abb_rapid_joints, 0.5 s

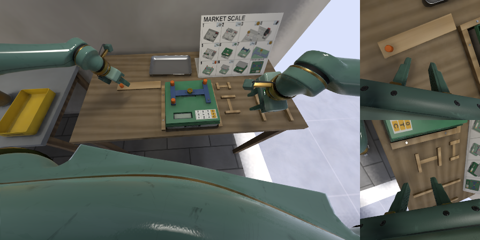R joints 108 54 -113 130 -137 83 -48, 436 -210 189, 34 3 -94, 91 26 34, 44. L joints 98 70 -115 105 -118 54 6, 497 366 117, 35 -13 -93, -35 -94 0, 38. Torso joints 350. Base. Camera 123 12 566, 44 8 -89, 19 -98 0
T_ROB_R: MoveAbsJ [107.5,53.7,-112.5,129.6,-137.3,82.5,-47.9], vmax, fine, tool0;
T_ROB_R: g_MoveTo 43.8;
T_ROB_L: MoveAbsJ [98.5,70.0,-115.0,105.2,-118.3,54.3,6.2], vmax, fine, tool0;
T_ROB_L: g_MoveTo 37.7;
Set_torso [350.1];
Set_base [0.0,0.0,0.0];

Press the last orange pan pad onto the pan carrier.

T_ROB_R: MoveAbsJ [107.6,53.7,-112.5,129.6,-137.3,82.6,-47.9], vmax, fine, tool0;
T_ROB_L: MoveAbsJ [94.6,67.3,-116.8,89.8,-113.4,47.7,11.4], vmax, fine, tool0;
